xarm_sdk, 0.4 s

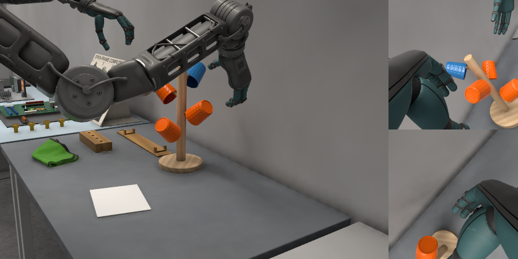R 668 -271 1096, 14 88 -46, 44 -47 -77, 87, tips 15 -4 124, 21 98 125, 4 98 125, -13 98 122. L 534 95 1174, 21 -16 -96, -75 61 -26, 53, tips 15 -13 124, 21 -81 126, 4 -81 126, -12 -82 121. Base. Camera 7 -1094 1262, 55 79 -27, 82 -56 2
right.set_servo_cartesian([668.3, -270.9, 1096.0, -120.7, -26.8, 5.6])
right.set_gripper_position(773)
right.move_thumb(15.2, -4.5, 124.3)
right.move_index(21.3, 97.8, 125.3)
right.move_middle(3.9, 98.0, 125.1)
right.move_ring(-13.0, 98.2, 122.0)
left.set_servo_cartesian([533.8, 94.7, 1173.6, -164.7, 0.3, -129.2])
left.set_gripper_position(471)
left.move_thumb(14.9, -12.9, 124.4)
left.move_index(20.7, -81.2, 125.5)
left.move_middle(4.1, -81.0, 125.6)
left.move_ring(-12.2, -81.5, 121.3)
base.move(0.0, 0.0, 0.0)

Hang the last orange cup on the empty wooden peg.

finish()
